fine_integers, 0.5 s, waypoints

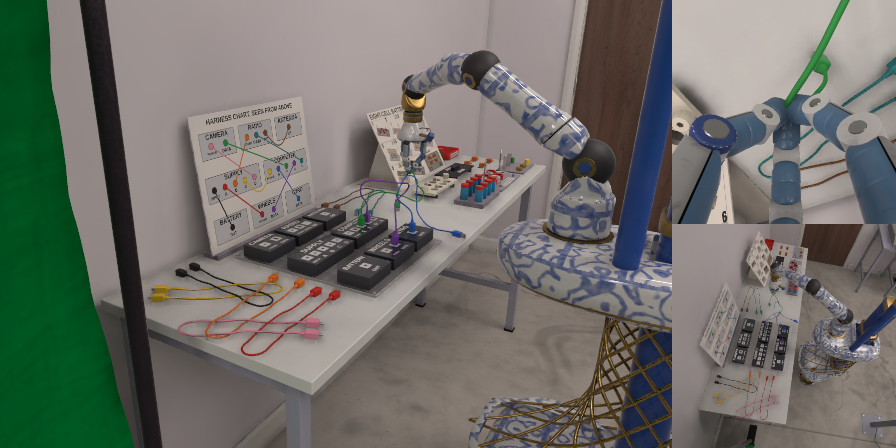R 596 -207 938, 0 0 -100, 86 52 0, 0, tips 0 -4 148, 7 4 148, -5 5 148. Base. Camera -103 1365 1375, 49 -80 -34, -85 -53 0
59603,-20675,93842,-15443,-27315,25,0,0,-390,14767,669,392,14786,-455,476,14768,0,0,0

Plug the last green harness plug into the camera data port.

54560,-21278,87564,-15567,-27269,8,3914,0,2373,12824,-2612,-1477,11890,2566,-1511,11892,-2,-19,-1
